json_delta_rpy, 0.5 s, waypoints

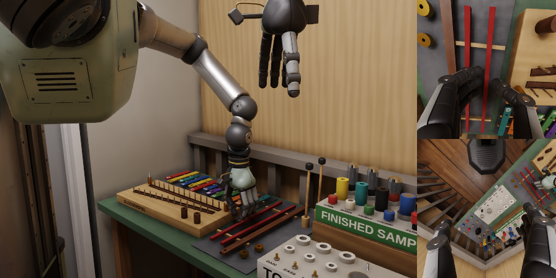R 410 -33 466, 0 0 -100, 0 100 0, 126, tips 0 -75 145, 23 74 147, 0 74 147, -23 74 147. L 372 328 52, 0 -1 -100, -68 73 -1, 18, tips 0 19 145, 23 -17 147, 0 -17 147, -23 -17 147. Base. Camera 251 -706 531, 3 97 -24, 100 -4 -3

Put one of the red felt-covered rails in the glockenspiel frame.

{"right": {"position": {"x": 0.4, "y": -0.1, "z": -0.2}, "rotation": {"roll": 0.1, "pitch": 0.0, "yaw": 0.0}}, "left": {"position": {"x": 9.0, "y": 8.2, "z": -25.0}, "rotation": {"roll": 0.2, "pitch": -0.2, "yaw": -0.1}, "thumb": {"thumb_x": 0.0, "thumb_y": 0.2, "thumb_z": -0.1}, "index": {"index_x": 0.0, "index_y": 0.6, "index_z": 0.0}, "middle": {"middle_x": 0.0, "middle_y": 0.6, "middle_z": 0.1}, "ring": {"ring_x": 0.0, "ring_y": 0.5, "ring_z": 0.1}}, "base": {"forward": -0.1, "left": 0.0, "turn_left": 0.0}}
